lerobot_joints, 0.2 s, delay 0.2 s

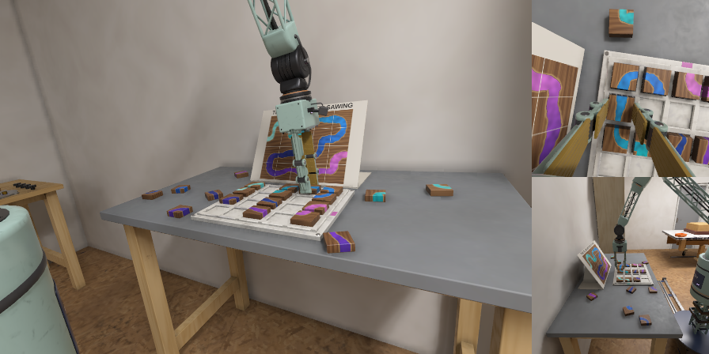R joints 12 45 109 -12 25 88, 751 -178 867, 0 -9 -100, -100 -1 0, 50. Torso joints 155. Base. Camera 20 -489 1102, 82 52 -25, 51 -86 -11
{"j1.pos": 11.6, "j2.pos": 45.2, "j3.pos": 109.3, "j4.pos": -11.7, "j5.pos": 24.7, "j6.pos": 88.4, "grip.pos": 29, "t1.pos": 155.4, "forward.pos": 0.0, "left.pos": 0.0, "turn_left.pos": 0.0}

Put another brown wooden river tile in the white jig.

{"j1.pos": 11.7, "j2.pos": 45.3, "j3.pos": 109.4, "j4.pos": -11.6, "j5.pos": 24.5, "j6.pos": 88.3, "grip.pos": 37, "t1.pos": 155.4, "forward.pos": 0.0, "left.pos": 0.0, "turn_left.pos": 0.0}
